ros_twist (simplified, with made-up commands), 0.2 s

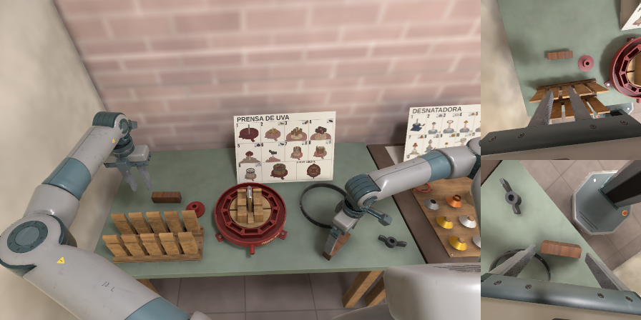R 429 -135 78, 0 0 -100, -54 84 0, 128. L 645 507 238, 0 0 -100, -13 -99 0, 39. Base. Camera 30 228 925, 70 -7 -71, -15 -99 -5

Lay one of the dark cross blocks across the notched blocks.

right_twist: {linear: {x: 0.000, y: -0.001, z: -0.008}, angular: {x: 0.00, y: 0.00, z: 0.00}}
right_gripper: {position: 0.128}
left_twist: {linear: {x: 0.000, y: 0.000, z: 0.000}, angular: {x: 0.00, y: 0.00, z: 0.00}}
left_gripper: {position: 0.039}
cmd_vel: {linear: {x: 0.000, y: 0.000}, angular: {z: 0.00}}
